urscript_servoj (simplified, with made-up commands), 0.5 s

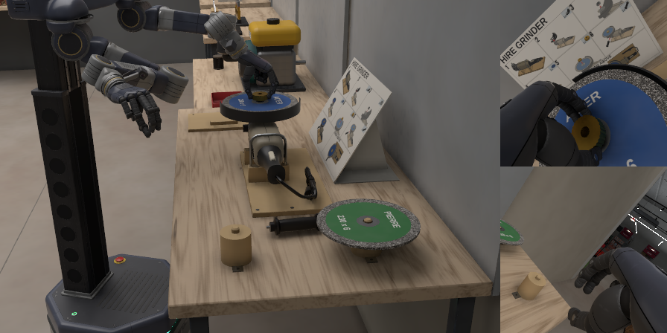R joints -22 60 89 129 -2 -76 -64, 419 -475 250, 47 -33 -82, 67 -48 57, 26, tips 15 26 124, 24 68 125, 7 68 125, -10 40 66, -21 39 59. L joints 4 83 -78 76 42 -97 84, 575 -10 209, 1 -1 -100, -94 -34 -1, 40, tips 16 -18 124, 24 -73 125, 6 -73 125, -10 -43 55, -22 -42 50. Torso joints 620. Base. Camera 1011 -1743 738, -24 89 -39, 97 25 -2
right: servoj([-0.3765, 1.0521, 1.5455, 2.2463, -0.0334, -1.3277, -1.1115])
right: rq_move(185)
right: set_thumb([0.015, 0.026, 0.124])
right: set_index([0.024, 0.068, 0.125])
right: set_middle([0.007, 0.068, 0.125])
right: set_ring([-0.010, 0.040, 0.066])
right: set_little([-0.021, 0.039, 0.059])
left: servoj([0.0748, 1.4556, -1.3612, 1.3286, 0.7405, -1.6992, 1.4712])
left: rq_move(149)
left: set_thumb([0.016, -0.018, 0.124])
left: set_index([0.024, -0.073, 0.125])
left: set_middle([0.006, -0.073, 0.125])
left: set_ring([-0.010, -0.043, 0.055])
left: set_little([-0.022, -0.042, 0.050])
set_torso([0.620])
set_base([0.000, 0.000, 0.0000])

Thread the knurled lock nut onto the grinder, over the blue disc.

right: servoj([-0.3765, 1.0526, 1.5448, 2.2471, -0.0344, -1.3285, -1.1111])
right: rq_move(186)
right: set_thumb([0.016, 0.026, 0.124])
right: set_middle([0.006, 0.067, 0.125])
left: servoj([0.2796, 1.4133, -1.3339, 1.4539, 0.8899, -1.3488, 0.8794])
left: rq_move(189)
left: set_thumb([0.016, -0.029, 0.122])
left: set_index([0.023, -0.067, 0.124])
left: set_middle([0.005, -0.068, 0.123])
set_base([0.000, 0.000, 0.0001])
